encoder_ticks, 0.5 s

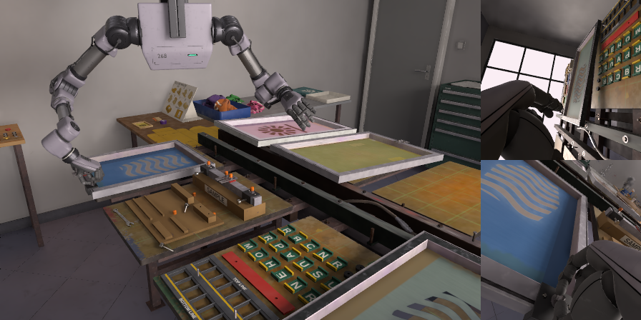R joints -28 46 107 79 -75 -97, 211 -379 36, 0 -1 -100, -16 99 -1, 0, tips 15 36 108, 22 56 110, 5 44 74, -11 40 66, -27 37 59. L joints -24 35 132 -10 -51 4, 427 413 282, 42 53 -74, -90 36 -26, 96, tips 15 12 123, 26 -105 124, 5 -106 125, -16 -106 122, -40 -102 103. Torso joints 707. Base. Camera 1662 -145 668, -90 23 -36, 25 97 0
1725,2576,3266,2951,1192,946,0,15,36,108,22,56,110,5,44,74,-11,40,66,-27,37,59,1776,2447,3551,1929,1463,2092,96,15,12,123,26,-105,124,5,-106,125,-16,-106,122,-40,-102,103,707,0,0,2048

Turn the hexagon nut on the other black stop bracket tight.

1496,2630,3358,2789,1728,1550,0,16,42,106,21,48,106,5,44,69,-11,40,61,-27,37,55,1777,2445,3552,1928,1462,2089,96,15,12,123,26,-105,124,5,-106,125,-16,-106,122,-40,-102,103,707,0,0,2048
